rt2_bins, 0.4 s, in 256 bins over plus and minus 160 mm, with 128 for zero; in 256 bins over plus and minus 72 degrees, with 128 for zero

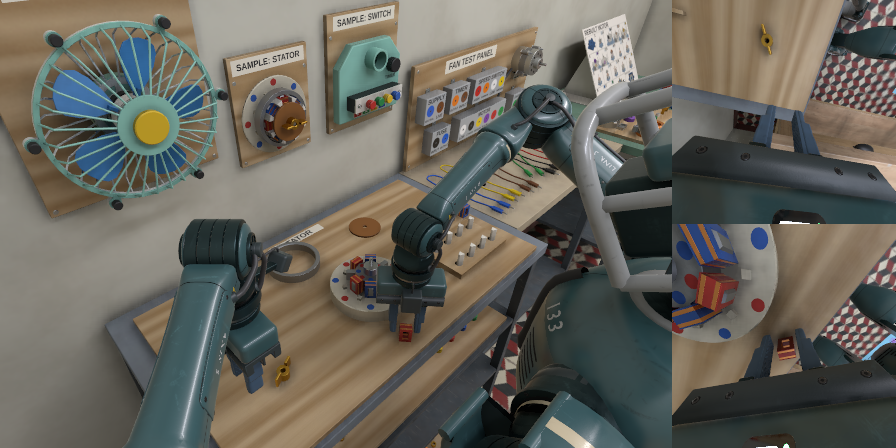R 347 27 36, 0 0 -100, -73 -68 0, 32. L 370 328 158, 0 0 -100, -100 -1 0, 24. Base. Camera 39 463 642, 60 -54 -59, -67 -74 -1

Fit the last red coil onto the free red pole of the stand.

0 128 128 127 128 129 128 255 128 128 128 128 128 128 199 128 128 128
